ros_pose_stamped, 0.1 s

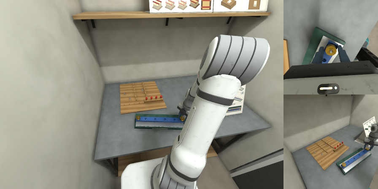R 376 -224 77, 0 1 -100, -94 -35 -1, 41. Base. Camera 6 136 692, 73 -13 -67, -17 -98 0
pose: {position: {x: 0.3756, y: -0.2239, z: 0.0769}, orientation: {x: -0.821, y: 0.570, z: 0.002, w: 0.005}}
gripper: {position: 0.0412}
base: {forward: 0.0000, left: 0.0000, turn_left: 0.000}

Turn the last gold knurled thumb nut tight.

pose: {position: {x: 0.3756, y: -0.2239, z: 0.0771}, orientation: {x: -0.822, y: 0.570, z: 0.001, w: 0.005}}
gripper: {position: 0.0192}
base: {forward: -0.0001, left: 0.0000, turn_left: 0.000}
